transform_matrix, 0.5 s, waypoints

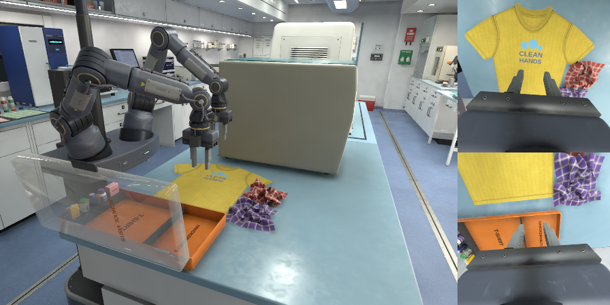R 565 -140 203, 0 1 -100, 100 0 0, 40. L 490 179 204, 0 0 -100, 100 0 0, 42. Base. Camera 989 -946 579, -35 87 -34, 93 38 2
right matrix: 0.002 1.000 0.003 0.565 1.000 -0.002 0.007 -0.140 0.007 0.003 -1.000 0.203; gripper: 0.040
left matrix: 0.004 1.000 0.003 0.490 1.000 -0.004 0.004 0.179 0.004 0.003 -1.000 0.204; gripper: 0.042
base: 0.000 0.000 0.000

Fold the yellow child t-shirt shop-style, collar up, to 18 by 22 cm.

right matrix: 0.002 1.000 0.000 0.571 1.000 -0.002 0.005 -0.096 0.005 0.000 -1.000 0.064; gripper: 0.039
left matrix: 0.004 1.000 0.004 0.561 1.000 -0.004 0.003 0.278 0.003 0.004 -1.000 0.064
